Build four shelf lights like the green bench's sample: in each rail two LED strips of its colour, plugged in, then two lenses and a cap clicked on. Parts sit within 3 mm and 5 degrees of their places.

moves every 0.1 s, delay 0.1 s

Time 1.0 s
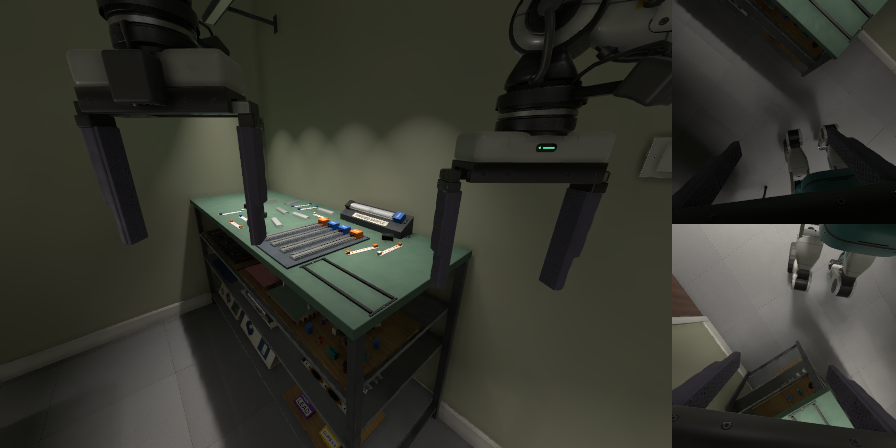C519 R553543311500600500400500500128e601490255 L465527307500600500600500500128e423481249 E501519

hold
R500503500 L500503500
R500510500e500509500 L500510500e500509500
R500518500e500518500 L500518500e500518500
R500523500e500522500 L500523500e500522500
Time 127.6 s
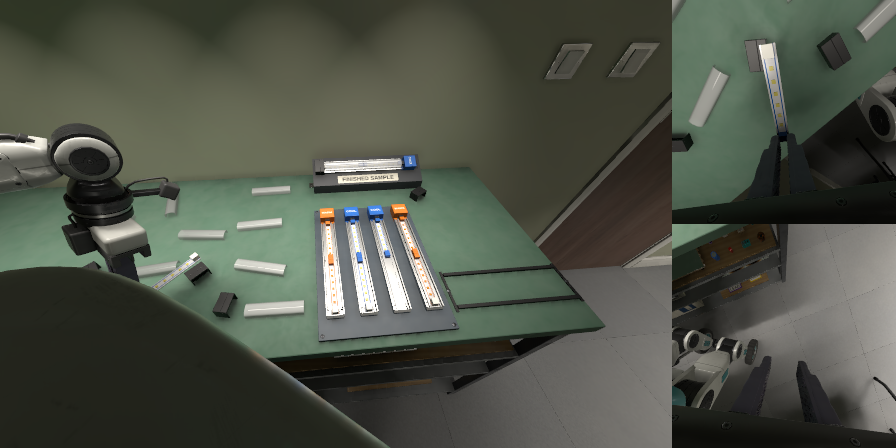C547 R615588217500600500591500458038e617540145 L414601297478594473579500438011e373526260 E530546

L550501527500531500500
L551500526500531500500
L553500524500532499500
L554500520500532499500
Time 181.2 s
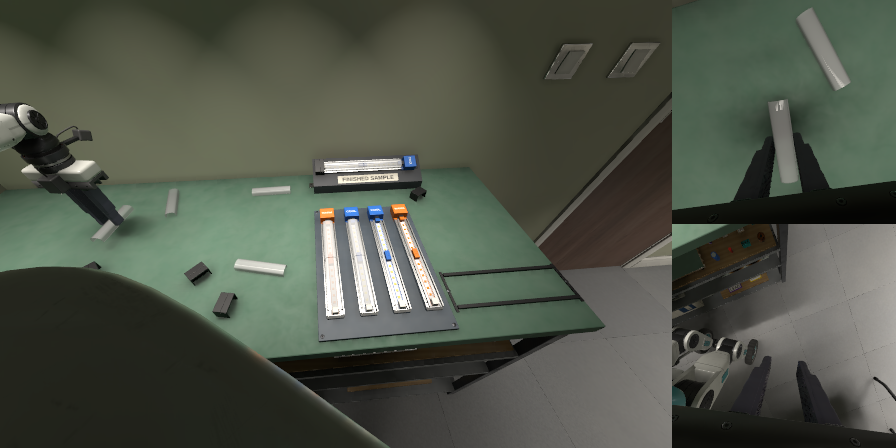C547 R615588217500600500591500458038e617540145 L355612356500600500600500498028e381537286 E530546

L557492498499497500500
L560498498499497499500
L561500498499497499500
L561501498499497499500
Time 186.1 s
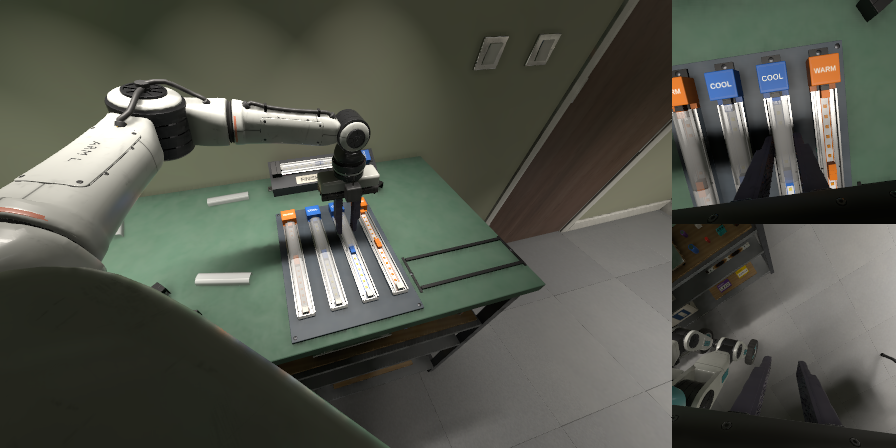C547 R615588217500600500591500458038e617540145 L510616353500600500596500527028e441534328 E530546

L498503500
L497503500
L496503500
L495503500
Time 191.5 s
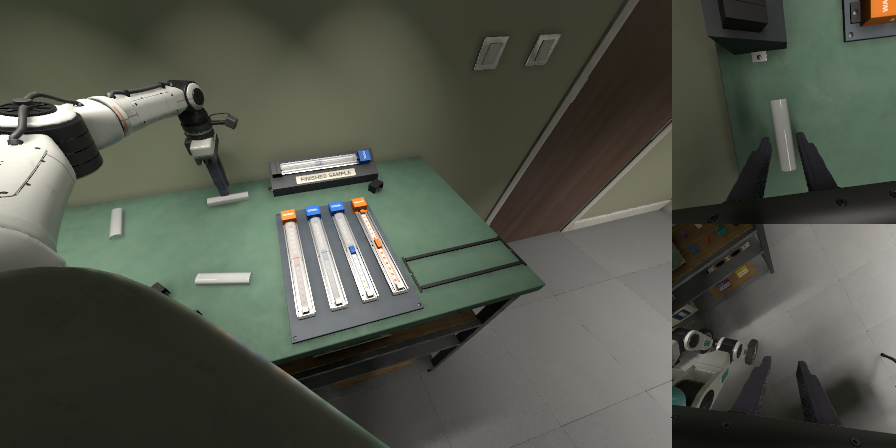C547 R615588217500600500591500458038e617540145 L418613392501600500529500404038e410536318 E530546

hold
L500507501
L499513500500500501500
L499516500
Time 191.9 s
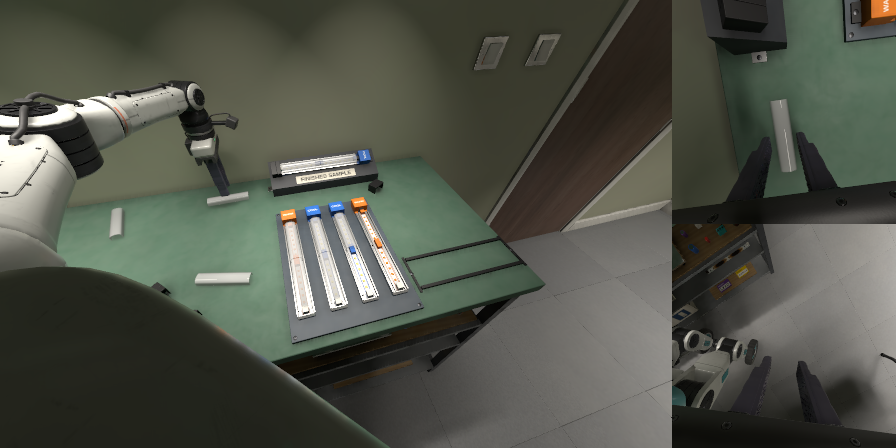C547 R615588217500600500591500458038e617540145 L418614392500600500529500404038e411537318 E530546

L500515500
L500511500
L500506500
L500503500
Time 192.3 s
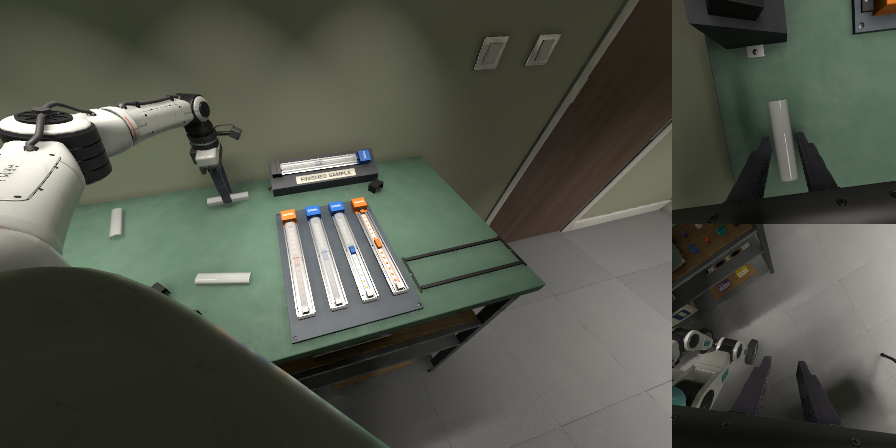C547 R615588217500600500591500458038e617540145 L418621392500600500529500404038e412539318 E530546

L500501500
hold
L500500500500500500462
hold
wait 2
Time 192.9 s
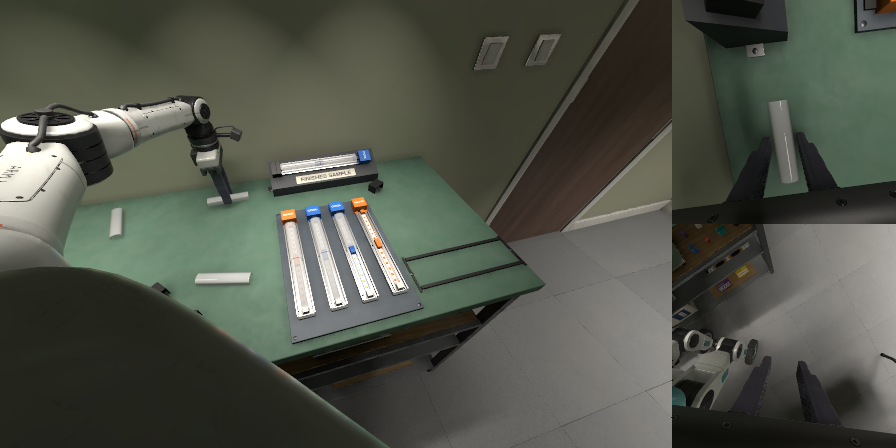C547 R615588217500600500591500458038e617540145 L418621392500600500529500404038e412540318 E530546

hold
hold
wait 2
L500492500
L502484499500499500500
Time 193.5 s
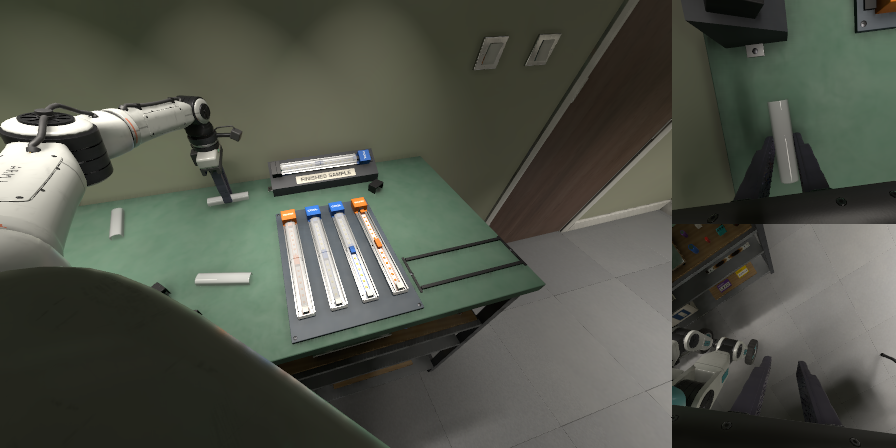C547 R615588217500600500591500458038e617540145 L418621392500600500529500404028e412540318 E530546

L510475497500496500500
L520470494500492500500
L534475489500486500500
L546484485500481500500e498490498
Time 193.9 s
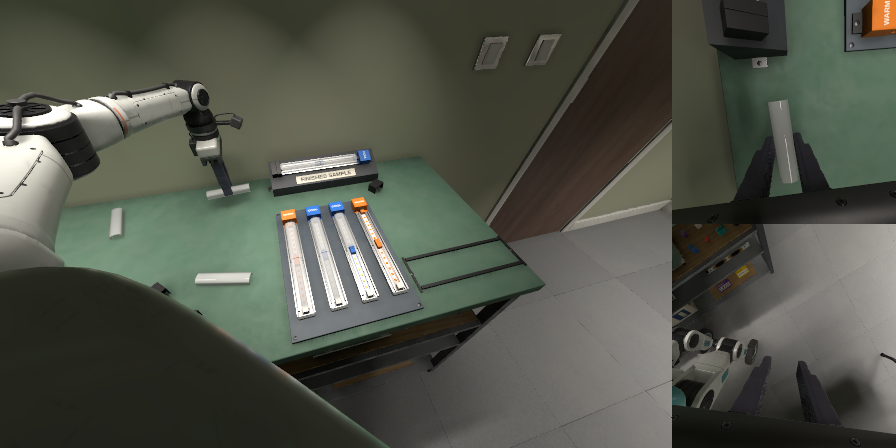C547 R615588217500600500591500458038e617540145 L422611391500600500535501406028e409536317 E530546

L552492484499479500500e504491501
L555497483499478499500
L555500483499478499500
L554500482500478499500
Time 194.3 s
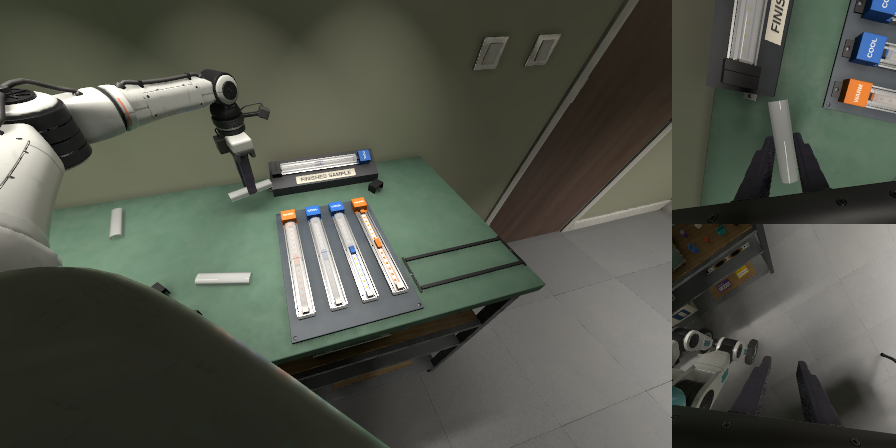C547 R615588217500600500591500458038e617540145 L444607384499600500562501421028e410532317 E530546

L555500482500477499500
L555500483500477499500e521496510
L555500483499478500500e525495510
L554500483499478500500e529498511
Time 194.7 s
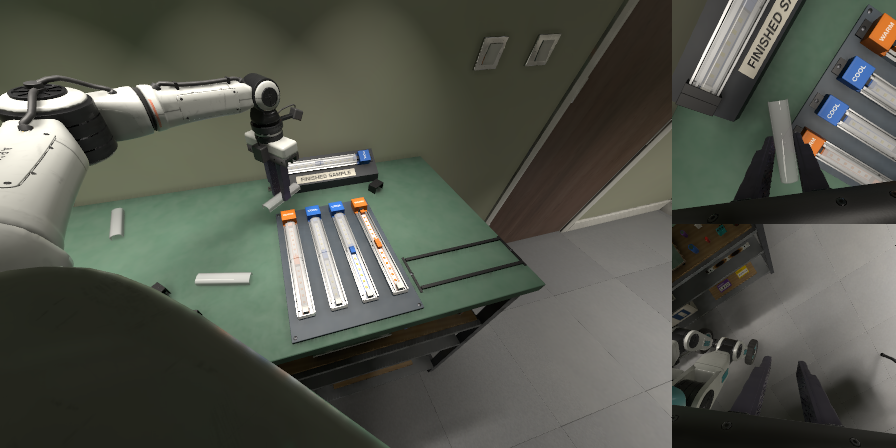C547 R615588217500600500591500458038e617540145 L468607376500600501584501446028e417532321 E530546

L554501483500477500500e531498510
L555500483500477499500
L555501483500478499500
L554503483500478499500
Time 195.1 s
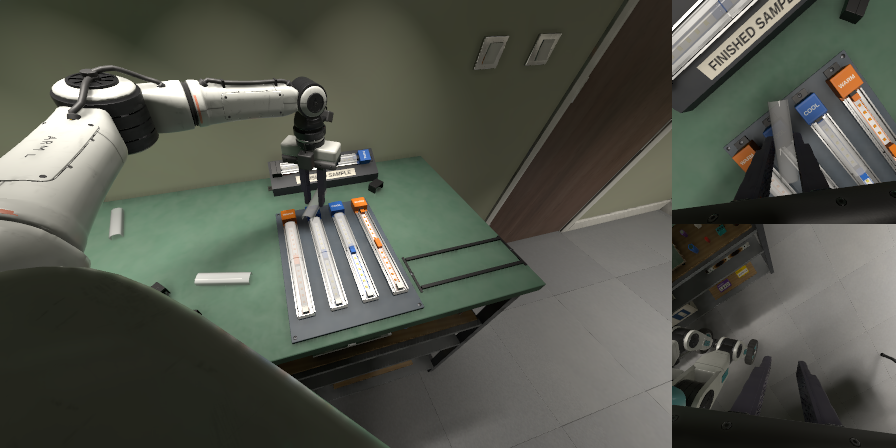C547 R615588217500600500591500458038e617540145 L492607369499600500597501478028e431530326 E530546

L554505483500478500500
L552507484500478500500e543500502
L544509486500482499500
L535508489501486499500
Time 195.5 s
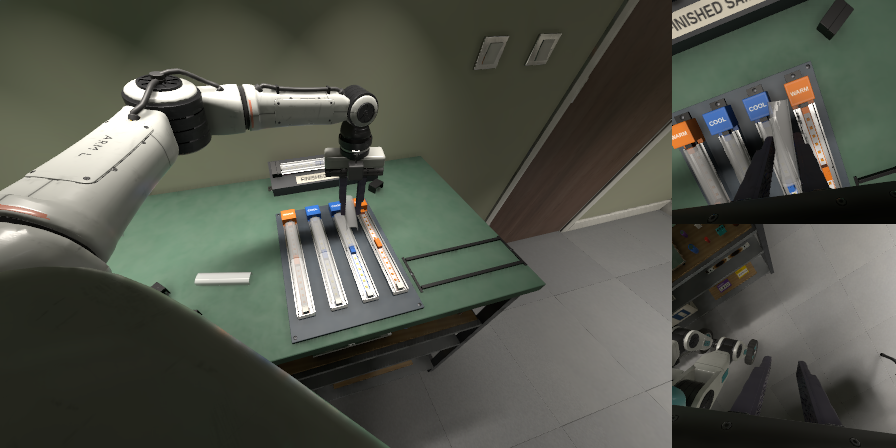C547 R615588217500600500591500458038e617540145 L516609362499600499599501511028e450532328 E530546

L522506493501490499500
L513503496500494499500
L506501499
L502500500500500500500
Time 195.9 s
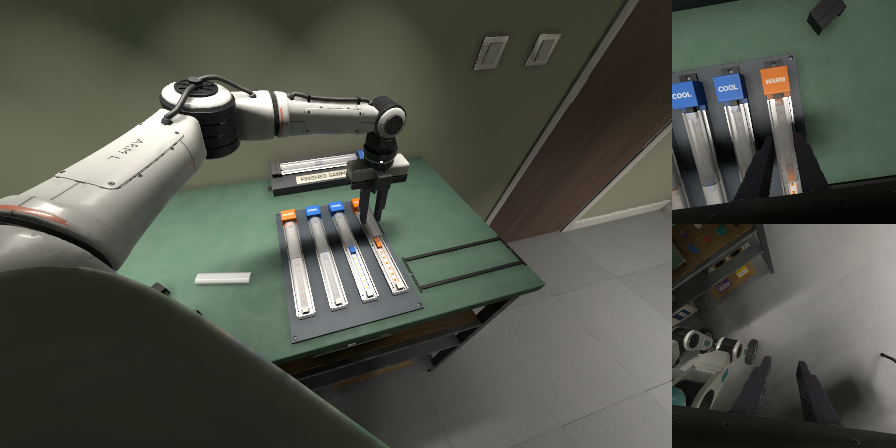C547 R615588217500600500591500458038e617540145 L527612358500600500596500527028e459533328 E530546

L500500500
hold
L499501500
L499505500
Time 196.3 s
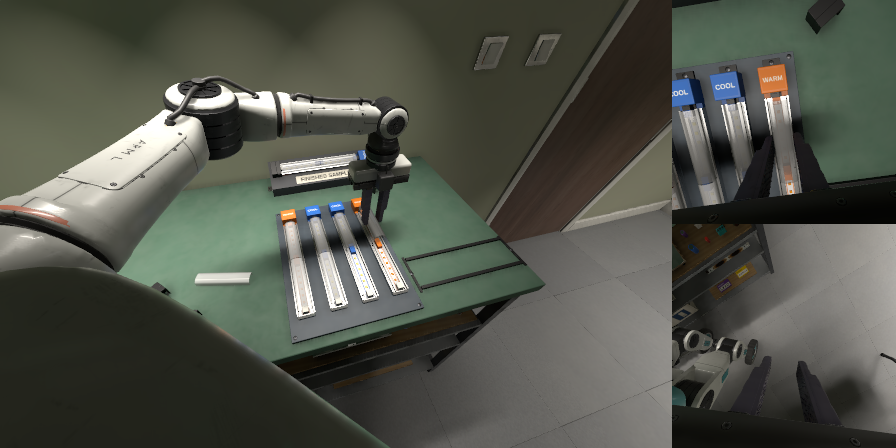C547 R615588217500600500591500458038e617540145 L527612358500600500596500527028e460533328 E530546

L500509500
L500510500
L500509500
L500506500
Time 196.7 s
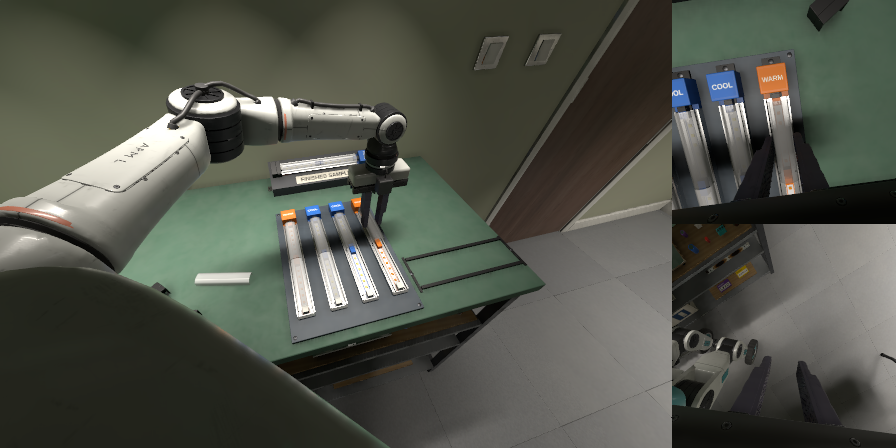C547 R615588217500600500591500458038e617540145 L527615358500600500596500527028e460535328 E530546

L500504500
L499503499
L497503499
L496503499
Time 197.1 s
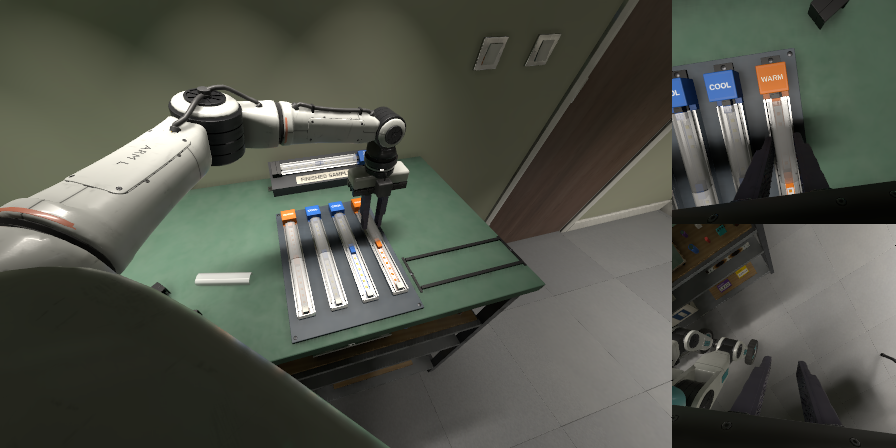C547 R615588217500600500591500458038e617540145 L527616358500600500596500527028e460536328 E530546

L495504500
L498503503
L499503505
L499504503
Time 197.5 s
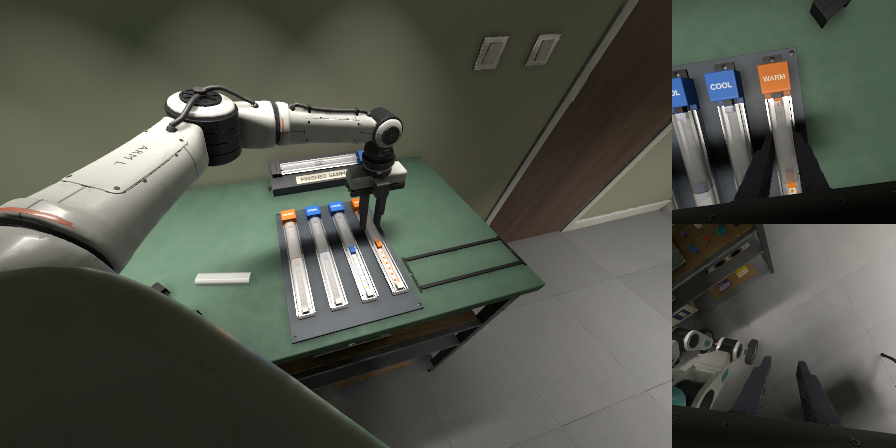C547 R615588217500600500591500458038e617540145 L526617359501600500596499526028e459536328 E530546

L500505502
L500508501
L499512501
L499515501
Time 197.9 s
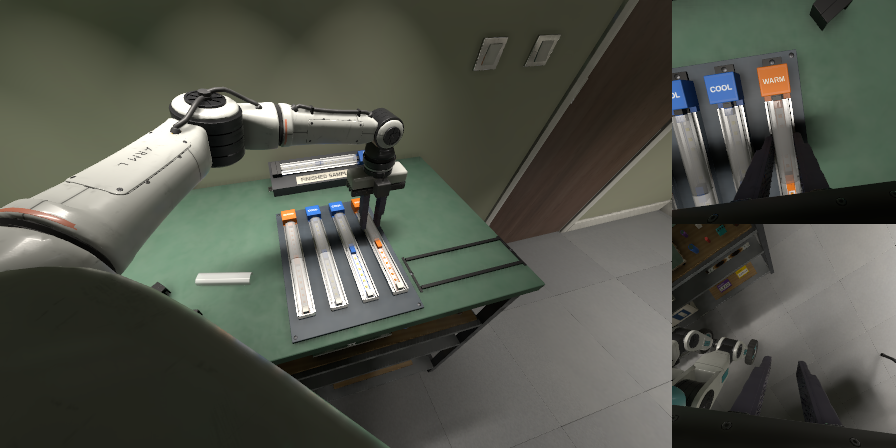C546 R615588218500600500591500458038e617540145 L527617359500600500596500527028e460536328 E530546

L499517501
hold
L499516500
L499511500
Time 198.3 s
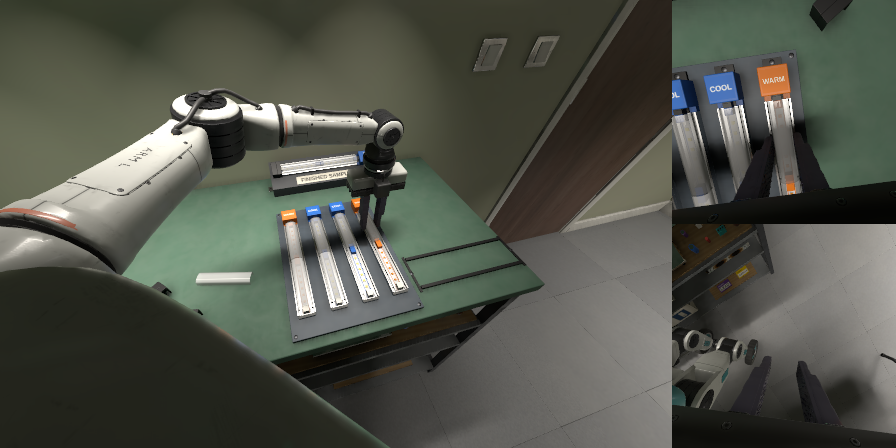C546 R615588218500600500591500458038e617540146 L527617360500600500596500527028e460537329 E530546

L499506500
L499502500e500495501
L500498500e500494500
L500498500
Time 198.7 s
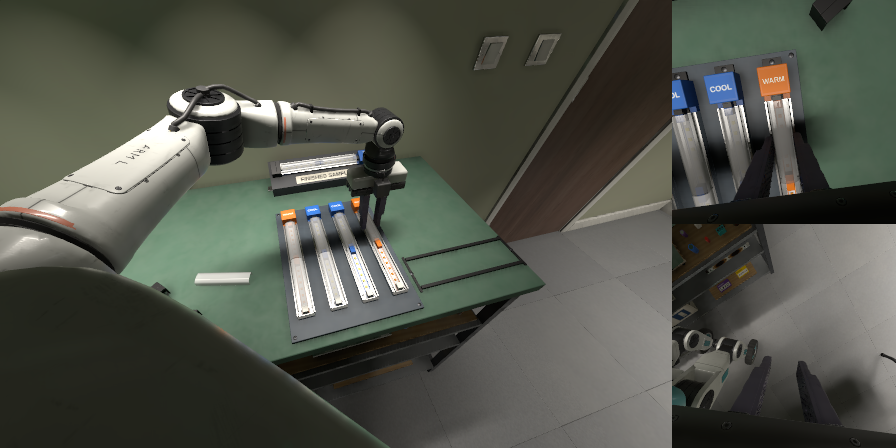C547 R615588217500600500591500458038e617540145 L527617359500600500596500526028e459535328 E530546

L500498500
hold
hold
L500495500
L500491500
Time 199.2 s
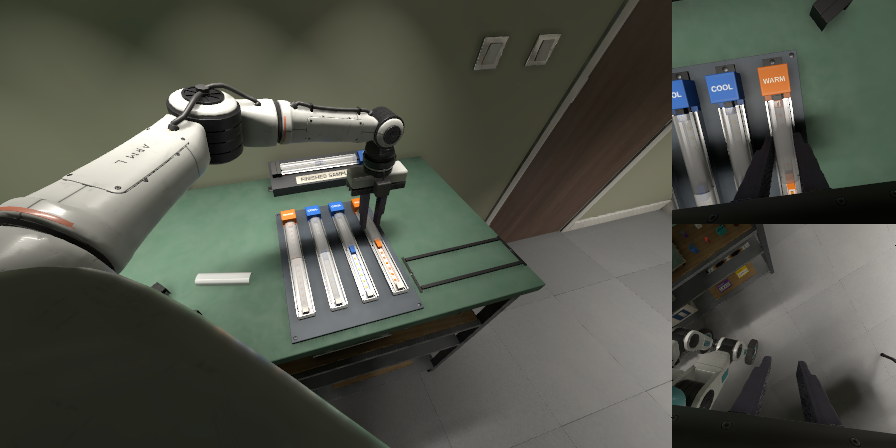C547 R615588217500600500591500458038e617540145 L527616359500600500596500526028e459535328 E530546

L500493500
hold
L500500500
hold
hold
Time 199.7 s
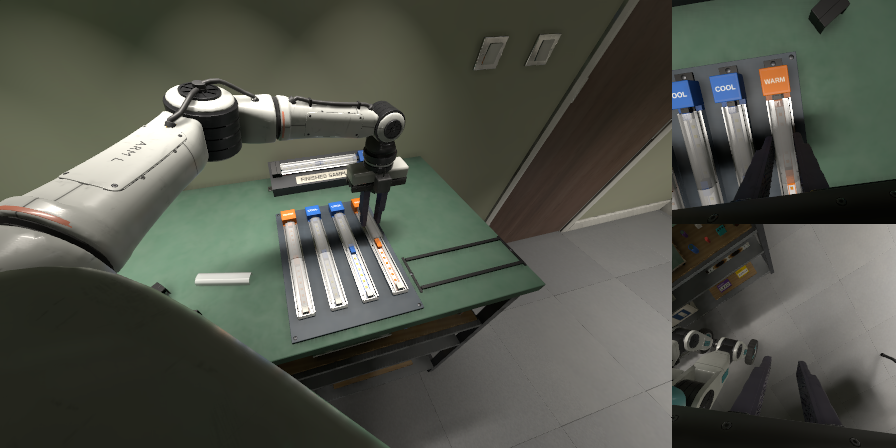C547 R615588217500600500591500458038e617540145 L527614359500600500596500527028e459534328 E530546

L501501499
L502503498
L502506498
L501508499
L500506500
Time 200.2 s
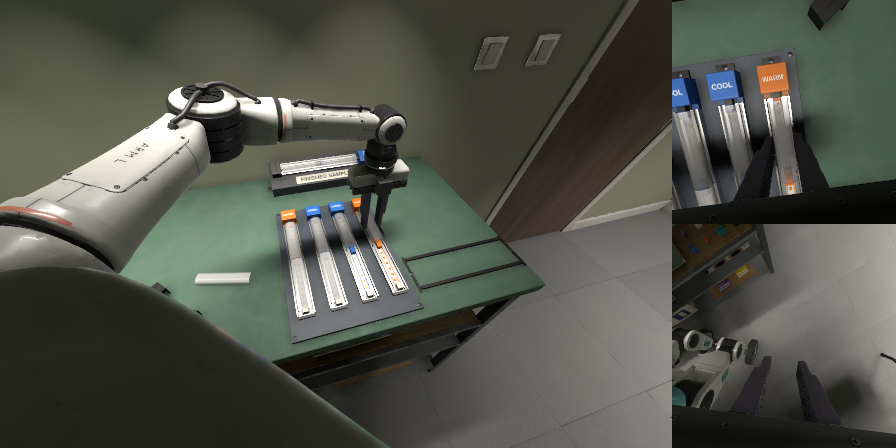C547 R615588217500600500591500458038e617540145 L527616358500600500596500527028e460535328 E530546

L500504500
L499503500
L497503499
L496503500
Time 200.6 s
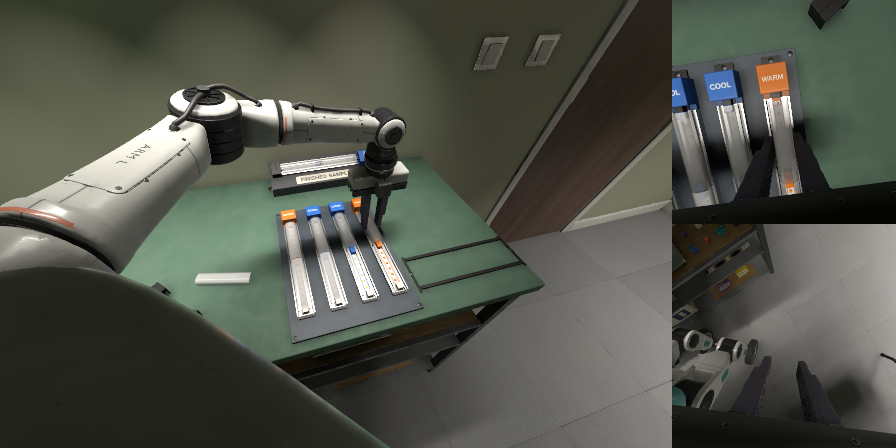C547 R615588217500600500591500458038e617540145 L527616358500600501596500527028e460535328 E530546

L496503500
L498503503
L499503505
L500504502
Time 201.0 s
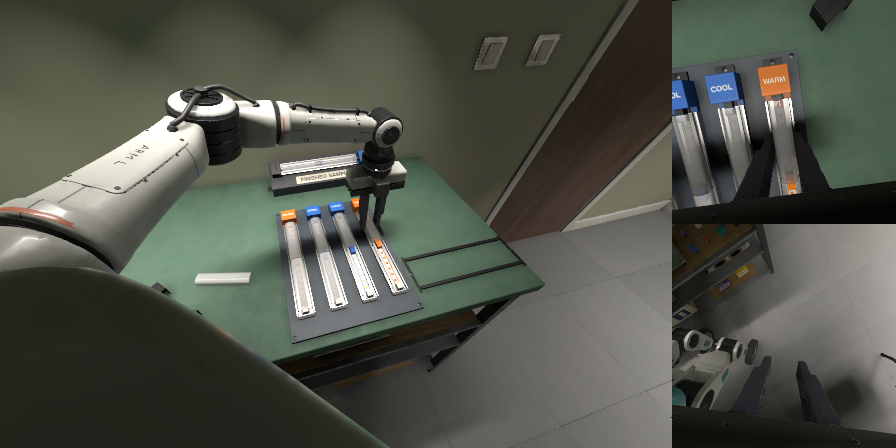C547 R615588217500600500591500458038e617540145 L526617359500600499596500526028e459536328 E530546

L500504502
L500503501
L500502500500500500510
L500502500500500500508
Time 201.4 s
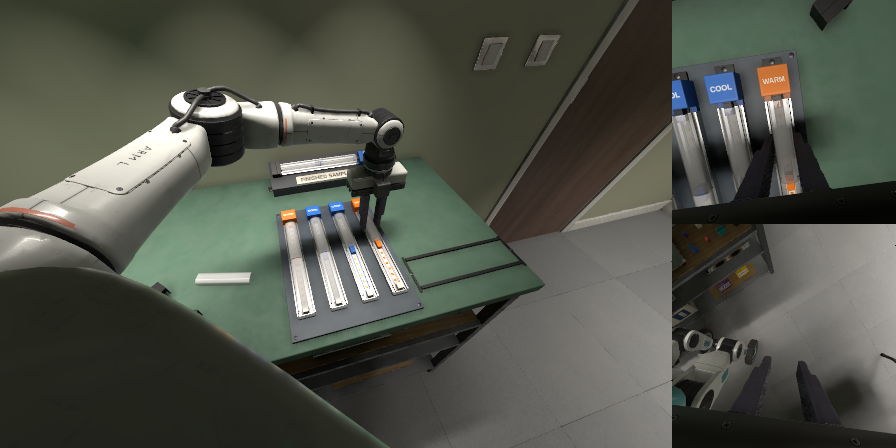C547 R615588217500600500591500458038e617540145 L527617359500600500596500526028e460536328 E530546

hold
hold
L500498500
L500490499
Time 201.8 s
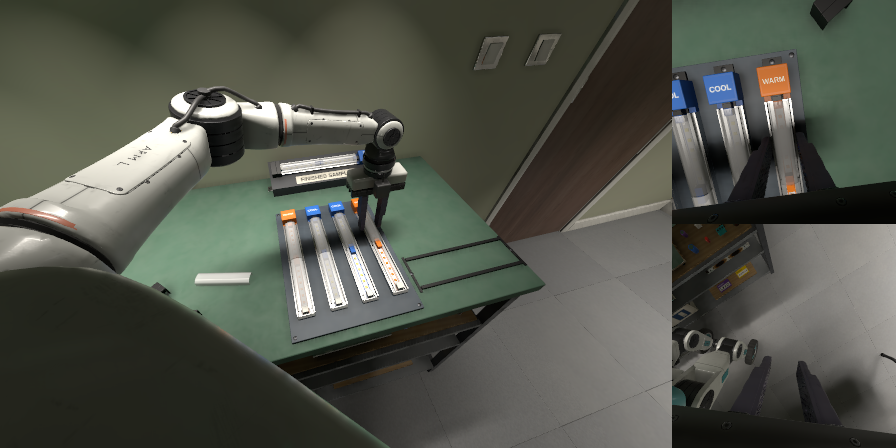C547 R615588217500600500591500458038e617540145 L527618359500600500596500526036e460536328 E530546

L500484500
L500488500
hold
hold
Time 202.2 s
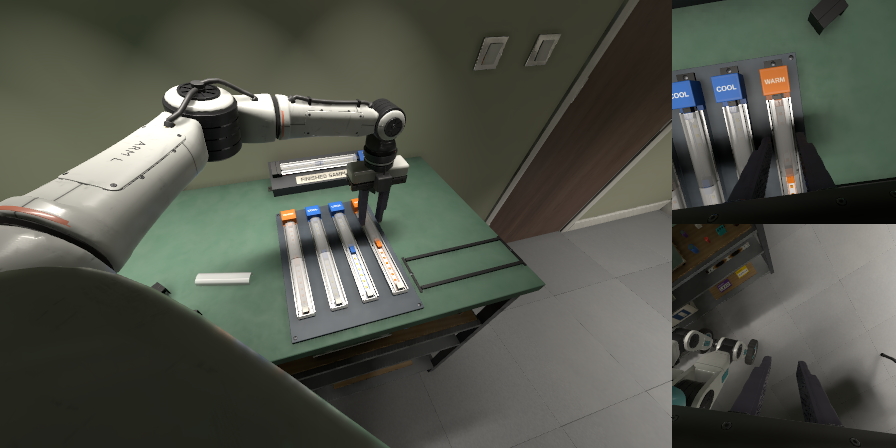C547 R615588217500600500591500458038e617540145 L527613359500600500596500526036e459534328 E530546

L500500500500500500464
hold
hold
hold
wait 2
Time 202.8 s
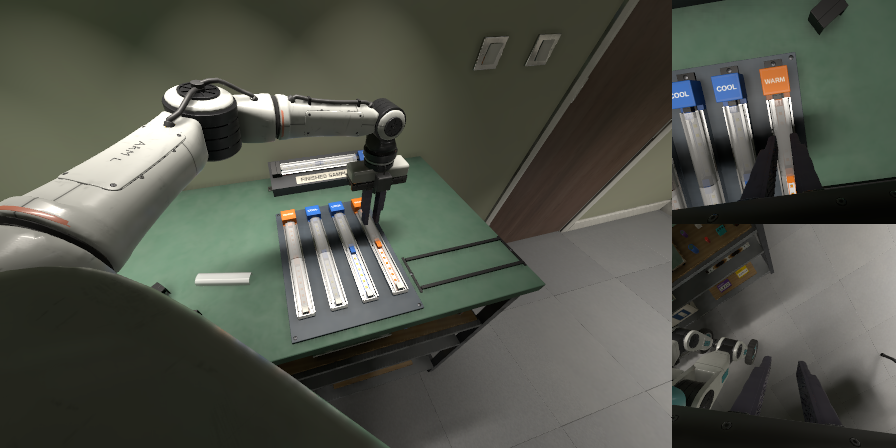C547 R615588217500600500591500458038e617540145 L527613359500600500596500526008e459534328 E530546

hold
L500502500
L500504500
L500505500
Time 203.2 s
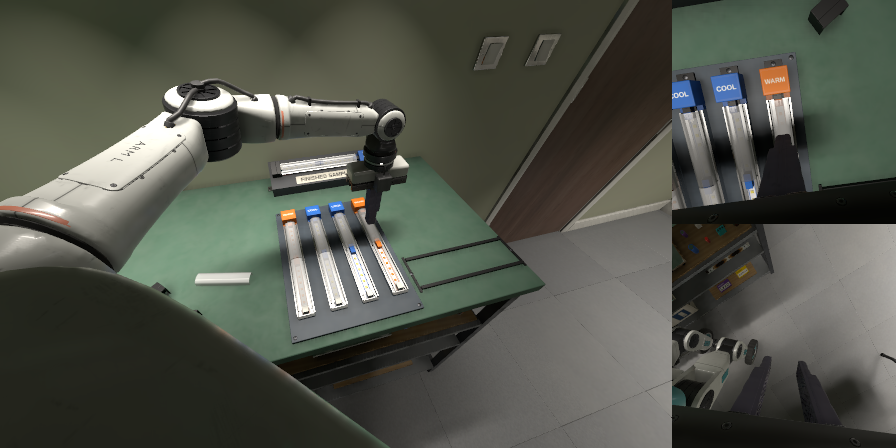C547 R615588217500600500591500458038e617540145 L527613359500600500596500526000e459534328 E530546

L500505500
L500506500
L500508500
L500512500
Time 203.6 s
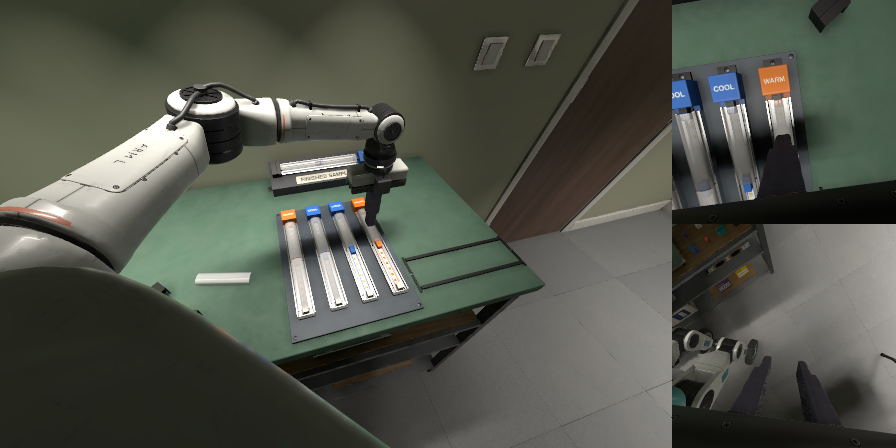C547 R615588217500600500591500458038e617540145 L527615359500600500596500527000e459535328 E530546

L500516500
L499521500
L499525500
hold
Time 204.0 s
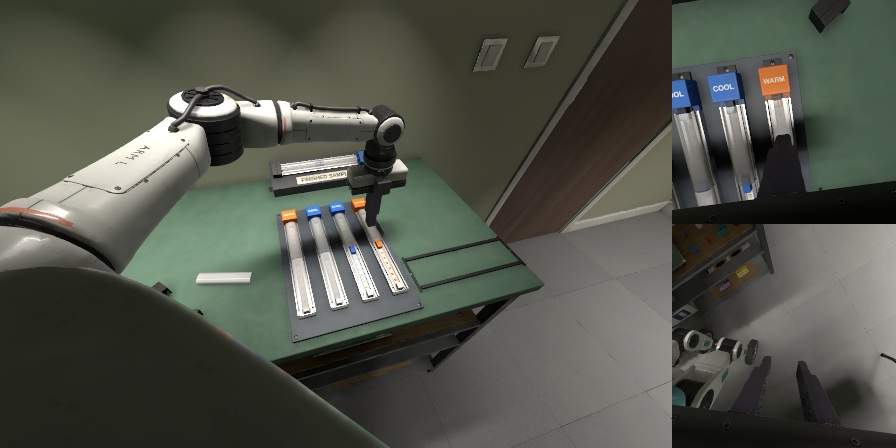C546 R615588218500600500591500458038e617540146 L527616360501600501596499527000e460536329 E530546

hold
hold
L500512500e501500500
L499500500
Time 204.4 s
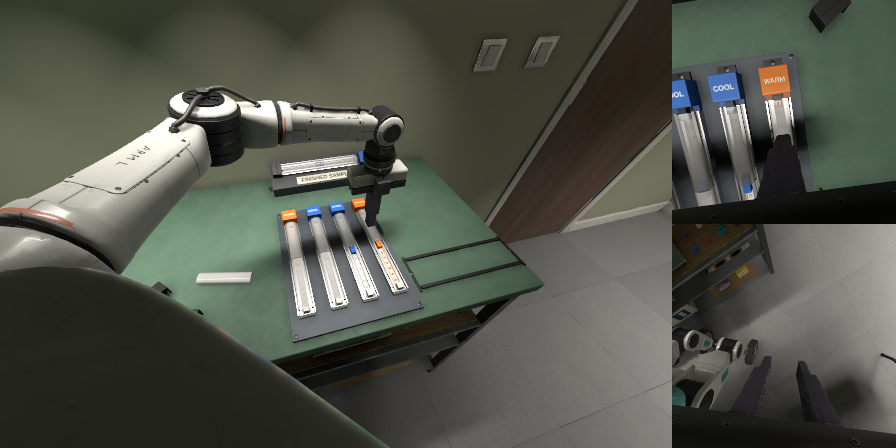C546 R615588218500600500591500458038e617540146 L527615360501600501596499527000e460536329 E530546

L496492500
L489485500501499500538
L470484501
L451488502501498500500
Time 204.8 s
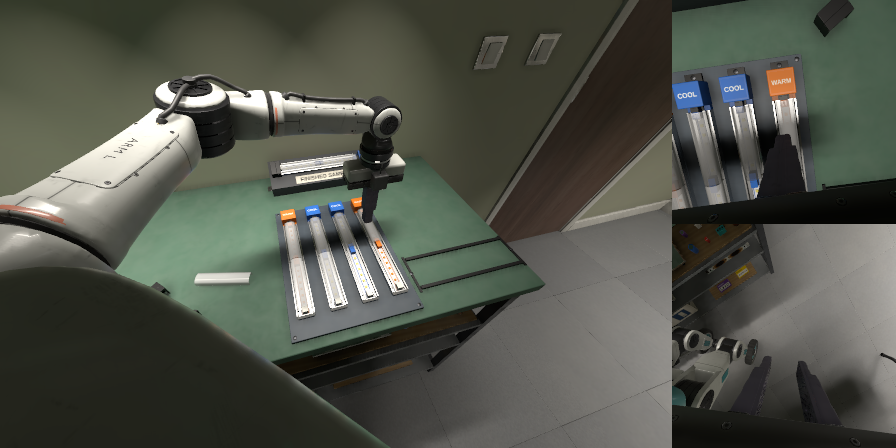C547 R615588217500600500591500458038e617540145 L523611359500600501596500527000e457533328 E530546

L440494503501497500500e444492497
L437498503501497501500e444494492
L436499503501497501500e446497488
L436499503501497501500
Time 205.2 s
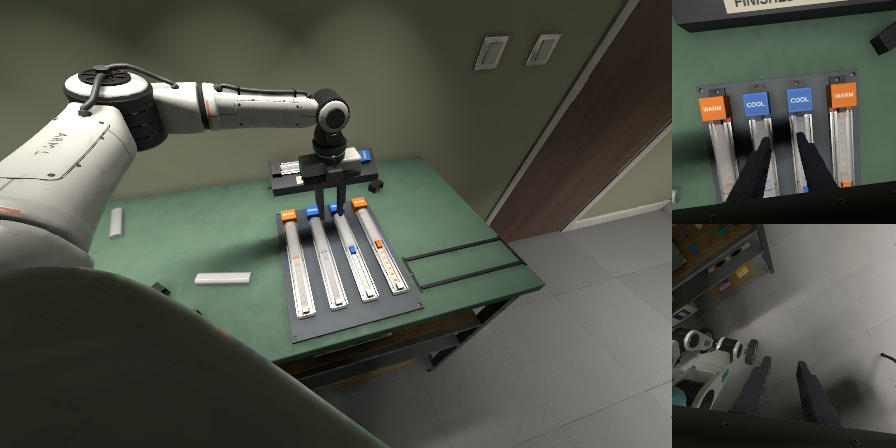C547 R615588217500600500591500458038e617540145 L497608360499600503595500531038e433530326 E530546

L436500503501497501500
L436500503502498501500
L436500503502498501500
L436500502501497501500
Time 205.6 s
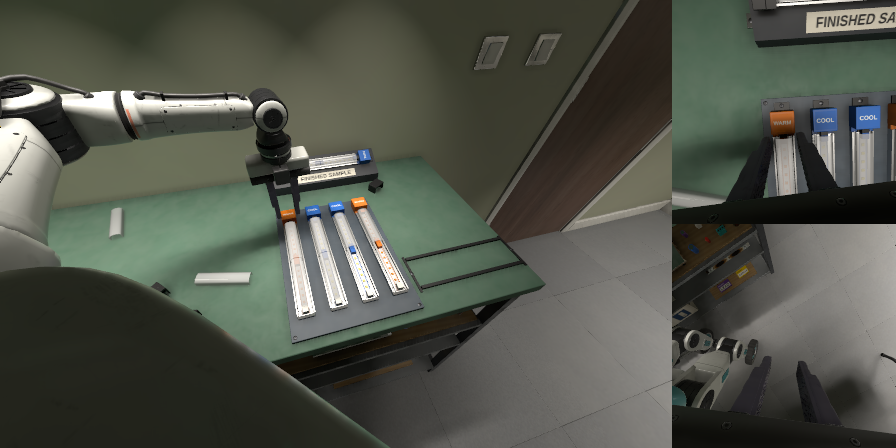C547 R615588217500600500591500458038e617540145 L468608361499600506594499535038e410531317 E530546

L436500502501497502500
L436500503501497502500
L437500503501497501500
L436500503502497501500
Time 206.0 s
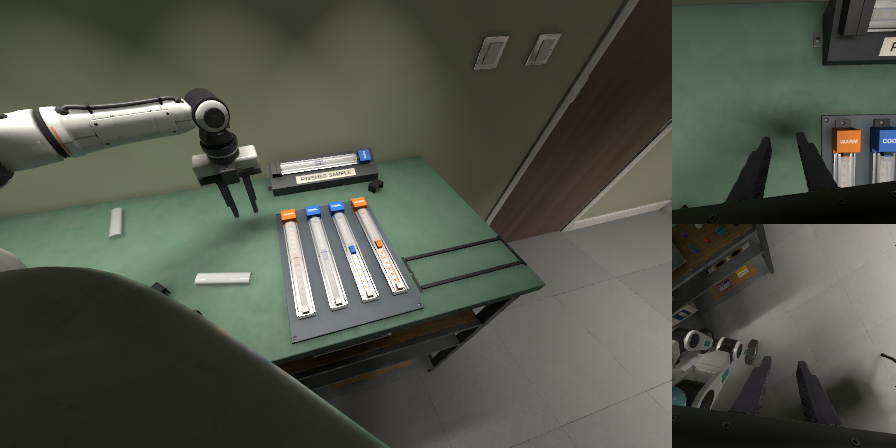C547 R615588217500600500591500458038e617540145 L440608362497600508592500539038e393534303 E530546

L436500503502497502500
L436501503501497502500
L437500503501497501500
L436500503502497501500
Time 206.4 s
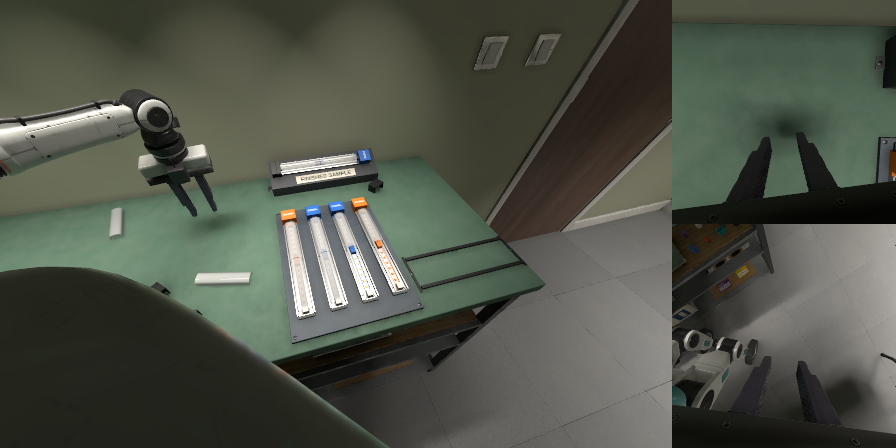C547 R615588217500600500591500458038e617540145 L412608363496599510590500543038e383536290 E530546

Re499500500 L436500503502497501500e491506481
L436500503502497502500e493506485
L437501503502497502500e496504490
L436503502501497502500e498502495
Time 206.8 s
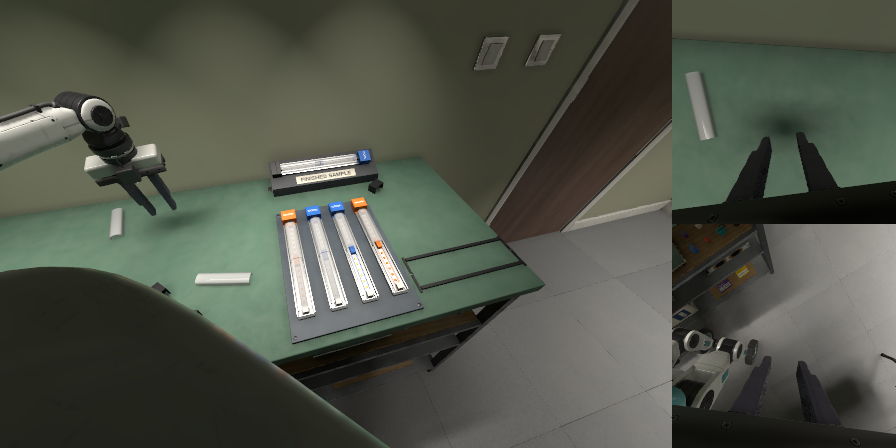C547 R615588217500600500591500458038e617540145 L384608364494599512588500547038e379538281 E530546

L437504503502497501500
L439506504502497502500
L448507503502498502500
L459508503501498502500
